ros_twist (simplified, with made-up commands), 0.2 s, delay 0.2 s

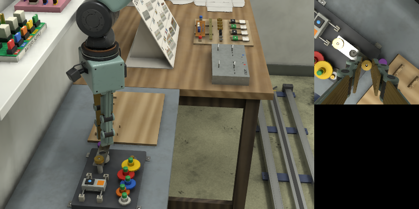R 782 -44 81, 3 0 -100, 50 -87 1, 22. Base. Camera 542 870 759, 9 -84 -53, -99 -10 0

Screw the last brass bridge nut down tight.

twist: {linear: {x: -0.001, y: -0.001, z: 0.000}, angular: {x: 0.04, y: 0.00, z: -1.56}}
gripper: {position: 0.012}
cmd_vel: {linear: {x: 0.000, y: 0.000}, angular: {z: 0.00}}
